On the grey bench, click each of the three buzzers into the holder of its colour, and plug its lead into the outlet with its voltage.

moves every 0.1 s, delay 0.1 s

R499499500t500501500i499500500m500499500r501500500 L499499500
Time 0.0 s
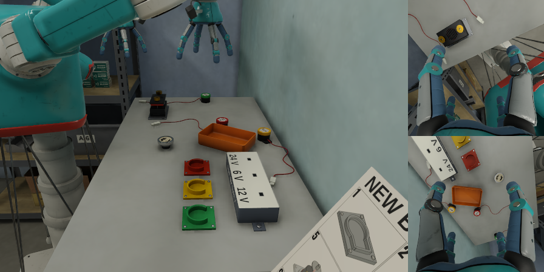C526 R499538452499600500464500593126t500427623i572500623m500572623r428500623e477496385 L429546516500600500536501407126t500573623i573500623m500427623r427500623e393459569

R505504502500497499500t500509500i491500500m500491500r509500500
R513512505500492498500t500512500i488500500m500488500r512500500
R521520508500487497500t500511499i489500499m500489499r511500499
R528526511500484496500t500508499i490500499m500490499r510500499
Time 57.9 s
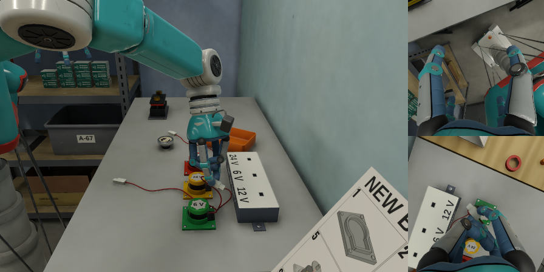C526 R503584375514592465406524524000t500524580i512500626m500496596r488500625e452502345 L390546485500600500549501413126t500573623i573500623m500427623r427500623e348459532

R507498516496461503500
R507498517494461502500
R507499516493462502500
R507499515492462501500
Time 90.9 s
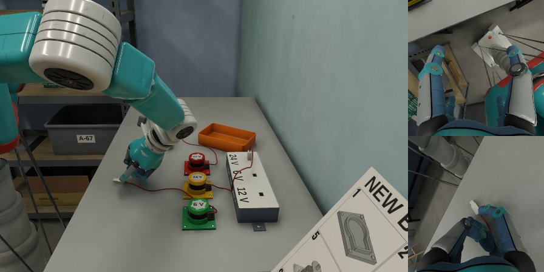C526 R449604407438576518573565478000t500524579i515500623m500495596r485500623e457516348 L390546485500600500549501413126t500573623i573500623m500427623r427500623e348459532

R498508500
Rt500499504
Ri502500501
Ri503500502r499500501
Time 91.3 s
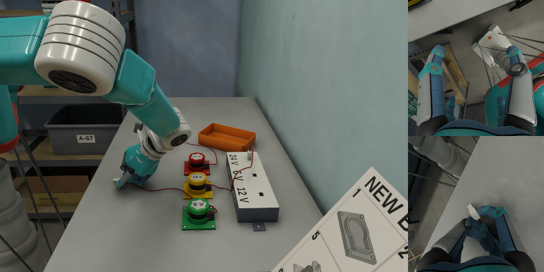C526 R447608407438576518573565478000t500524579i514500622m500495596r485500623e458517350 L390546485500600500549500413126t500573623i573500623m500427623r427500623e348459532

Ri494500500r506500500
hold
Rt500500505
Ri498500500r503500500
Rr502500500
Ri499501500r501501500
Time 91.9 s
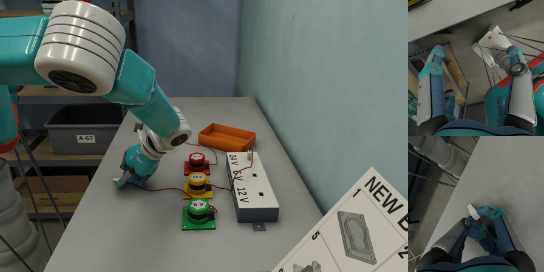C526 R447608407438576518573565478000t500524579i512500623m500495596r487500624e458517350 L390546485500600500549500413126t500573623i573500623m500427623r427500623e348459532

Rt500500506i500501501r500501501
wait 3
R499502499
R499501499
hold
hold
Ri498500499r503500499
Ri491500497m500494491r509500498
hold
Rt500499504
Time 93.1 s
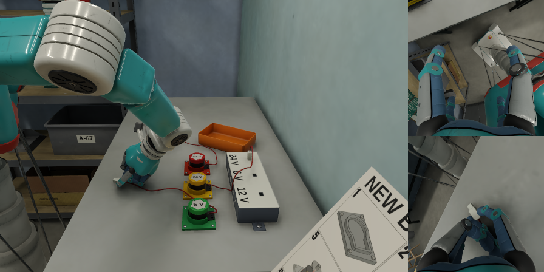C526 R447608407438576518573565478000t500524580i512500624m500495596r487500624e458517350 L390546485500600500549500413126t500573623i573500623m500427623r427500623e348459532

Ri491500496r507500497
Ri490500496
hold
Ri491500496
Rt500500505r508500497
Rm500494490
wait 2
R501494498
R504487498t500499504
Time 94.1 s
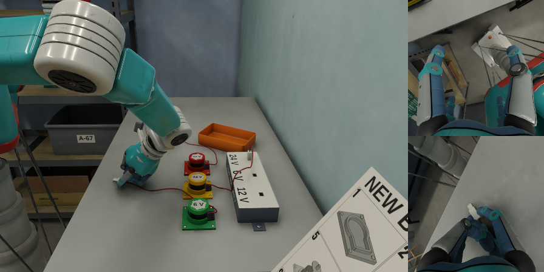C526 R447607407438576518573565477000t500524580i511500625m500495596r488500625e458517350 L390546485500600500549500413126t500573623i573500623m500427623r427500623e348459532

R508480498m500494490
R510477496
R513470496
R516464496500500499500t500500505i491500497
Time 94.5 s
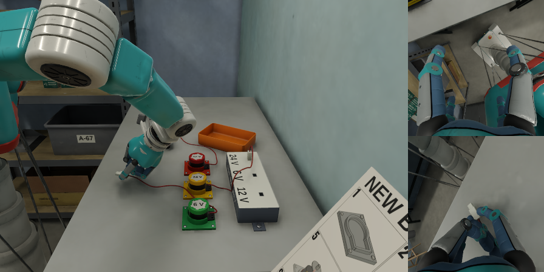C526 R450602406438576518573565477000t500523579i511500625m500495596r487500626e456514347 L390546485500600500549501413126t500573623i573500623m500427623r427500623e348459532

R519460497500499495500r509501497
R523462497500498489500e491477494
R534472497500498480500
R543485497499497472500
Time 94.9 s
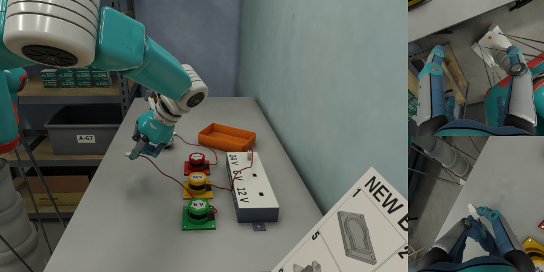C526 R460585405445581517579558478000t500524579i511500626m500495596r487500626e453505344 L390546485500600500549501413126t500573623i573500623m500427623r427500623e348459532

R546494497499496468500
R547497497498495467500
R547498497497496467500
R548498497497496466500e498492502
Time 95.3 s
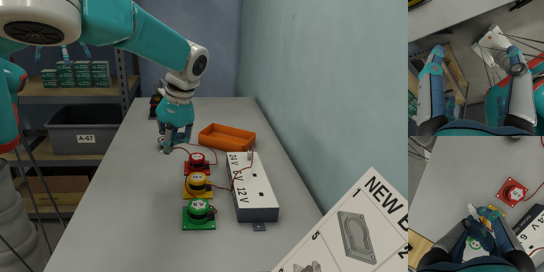C526 R478581403479597514596523482000t500524580i511500626m500495596r487500626e450500342 L390546485500600500549501413126t500573623i573500623m500427623r427500623e348459532

R548499497496495467500e499493503
R548499497495495467500e502497506
R547500497494496467500
R547500497494496467500
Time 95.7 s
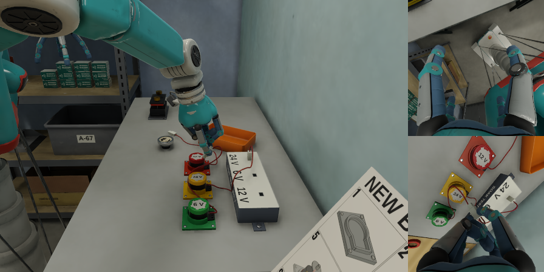C526 R503581402533594508594467491000t500524580i511500626m500495596r487500626e450498344 L390546485500600500549500413126t500573623i573500623m500427623r427500623e348459532

R545502497494497469500
R539506497495498474500
R527510498497498484500
R515512498498499493500
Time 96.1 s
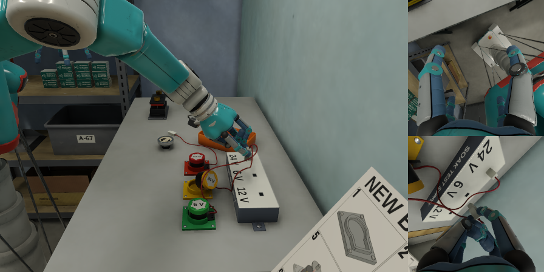C526 R523583401570571504571430499000t500524580i511500626m500495596r487500626e454503348 L390546485500600500549501413126t500573623i573500623m500427623r427500623e348459532

R506507499
hold
hold
hold
